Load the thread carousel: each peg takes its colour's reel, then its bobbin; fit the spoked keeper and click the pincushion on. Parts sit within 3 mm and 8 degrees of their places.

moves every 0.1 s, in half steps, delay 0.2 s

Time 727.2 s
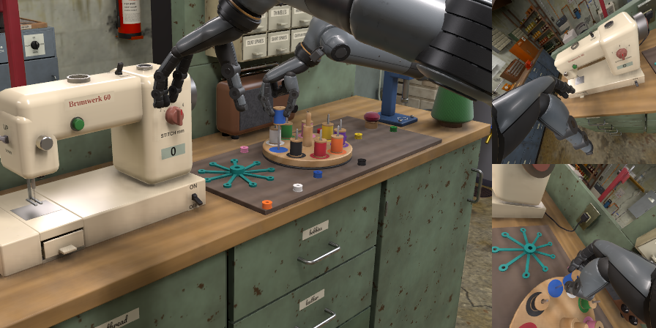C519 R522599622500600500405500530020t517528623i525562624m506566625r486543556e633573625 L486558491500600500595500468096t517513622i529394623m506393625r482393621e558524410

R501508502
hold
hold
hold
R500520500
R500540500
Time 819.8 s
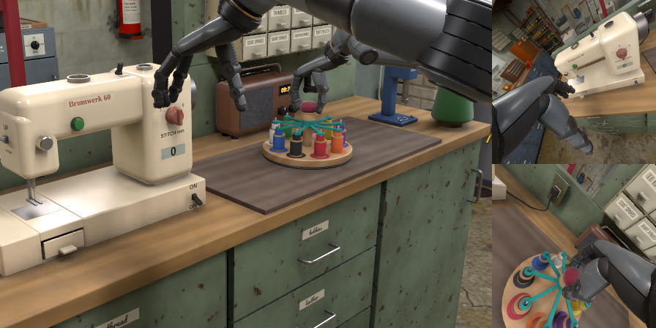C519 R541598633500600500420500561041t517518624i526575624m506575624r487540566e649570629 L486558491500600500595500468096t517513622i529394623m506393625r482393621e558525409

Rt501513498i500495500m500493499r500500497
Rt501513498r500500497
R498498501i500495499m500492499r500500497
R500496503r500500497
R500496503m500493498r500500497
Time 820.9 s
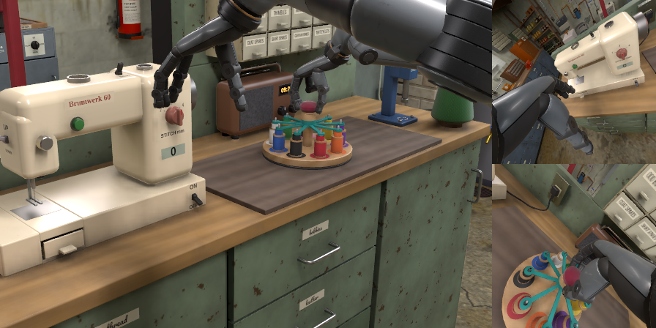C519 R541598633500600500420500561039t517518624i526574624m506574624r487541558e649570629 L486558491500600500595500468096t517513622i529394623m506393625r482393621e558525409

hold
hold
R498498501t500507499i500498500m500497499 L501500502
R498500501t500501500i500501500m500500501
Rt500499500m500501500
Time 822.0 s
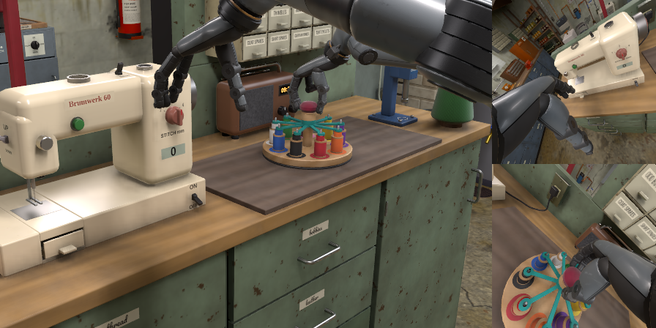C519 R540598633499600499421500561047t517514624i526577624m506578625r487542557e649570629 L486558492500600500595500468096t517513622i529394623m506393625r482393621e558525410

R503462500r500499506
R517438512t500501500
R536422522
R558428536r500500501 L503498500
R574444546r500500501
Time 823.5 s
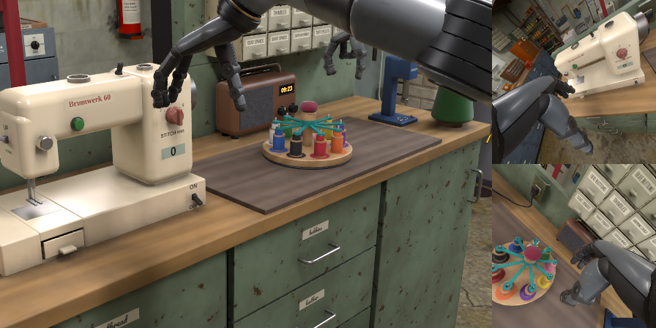C519 R564580648499600499421500561060t517508624i527584624m506585625r487540567e672555630 L486558491500600500595500468096t517513622i529394623m506393625r482393621e558524409

L500500503
hold
R501500502 L500500500
hold
hold
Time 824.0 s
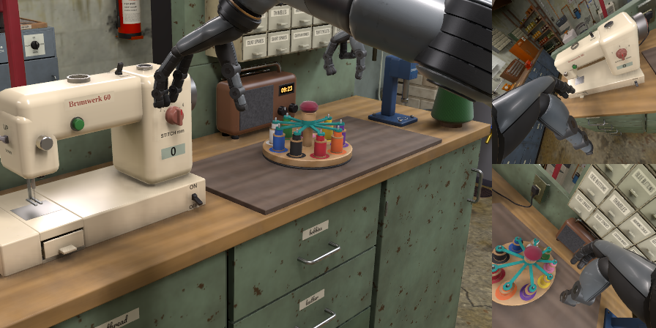C519 R564580648499600499421500561060t517508624i527584624m506585625r487540567e672555630 L486558492500600500595500468096t517513622i529394623m506393625r482393621e558525410

hold
hold
hold
hold
hold
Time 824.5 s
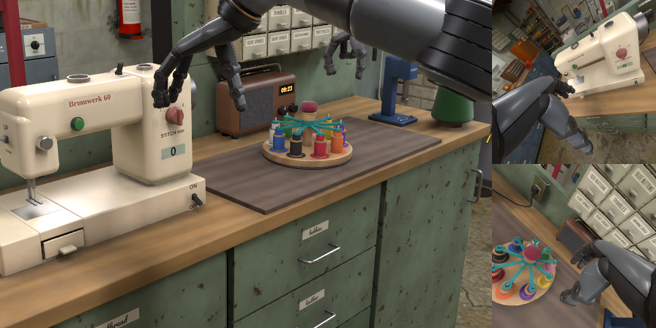C519 R564580648499600499421500561060t517508624i527584624m506585625r487540567e672555630 L486558492500600500595500468096t517513622i529394623m506393625r482393621e558525410

R499500498
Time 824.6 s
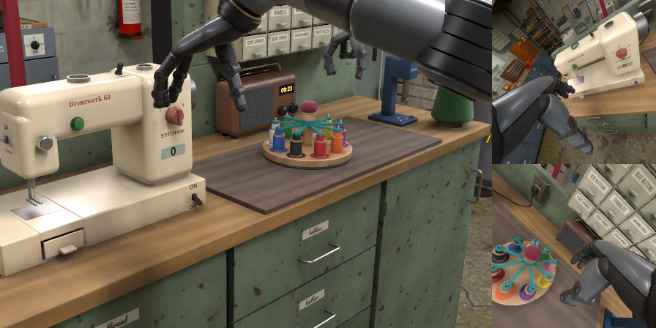C519 R564580648499600499421500561060t517508624i527584624m506585625r487540567e672555630 L486558492500600500595500468096t517513622i529394623m506393625r482393621e558525410

done
